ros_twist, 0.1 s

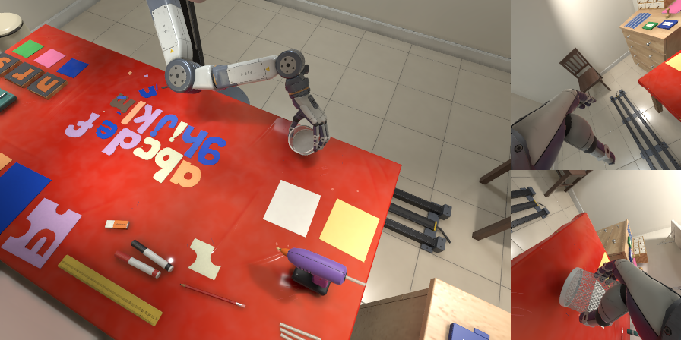R 661 -400 87, 0 -45 -89, 100 -1 0, 73, tips 17 2 124, 21 90 125, 4 89 125, -12 89 122, -29 90 109. L 623 -50 464, 0 0 -100, -100 0 0, 96, tips 15 12 123, 21 -106 124, 4 -106 125, -13 -107 122, -28 -104 102. Base. Camera 756 -913 767, -23 45 -87, 89 46 1

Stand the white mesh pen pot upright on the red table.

right_twist: {linear: {x: 0.002, y: 0.008, z: -0.018}, angular: {x: -0.64, y: -0.05, z: -0.01}}
right_gripper: {position: 0.058}
right_thumb: {thumb_x: 0.000, thumb_y: 0.000, thumb_z: 0.000}
right_index: {index_x: 0.000, index_y: 0.000, index_z: 0.000}
right_middle: {middle_x: 0.000, middle_y: 0.000, middle_z: 0.000}
right_ring: {ring_x: 0.000, ring_y: 0.000, ring_z: 0.000}
right_little: {little_x: 0.000, little_y: 0.000, little_z: 0.000}
left_twist: {linear: {x: 0.000, y: 0.000, z: 0.000}, angular: {x: 0.00, y: 0.00, z: 0.00}}
left_gripper: {position: 0.096}
left_thumb: {thumb_x: 0.000, thumb_y: 0.000, thumb_z: 0.000}
left_index: {index_x: 0.000, index_y: 0.000, index_z: 0.000}
left_middle: {middle_x: 0.000, middle_y: 0.000, middle_z: 0.000}
left_ring: {ring_x: 0.000, ring_y: 0.000, ring_z: 0.000}
left_little: {little_x: 0.000, little_y: 0.000, little_z: 0.000}
cmd_vel: {linear: {x: 0.000, y: 0.000}, angular: {z: 0.00}}
